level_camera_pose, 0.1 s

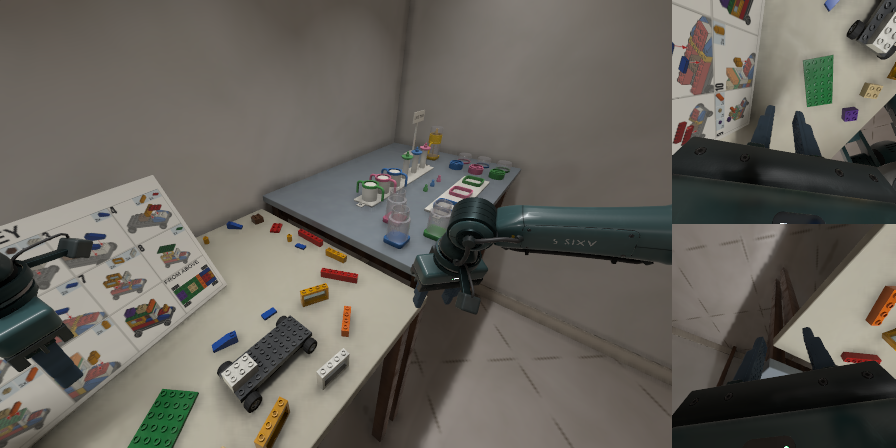R 192 410 375, -2 98 22, -99 1 -14, 50. L -350 340 194, 0 100 0, 89 0 -46, 26. Base. Camera 488, 0 53 85, 100 0 0
R548603344498598522401501486050 L412585298500600500589500454026 B500500500

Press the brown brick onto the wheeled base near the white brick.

B502492521
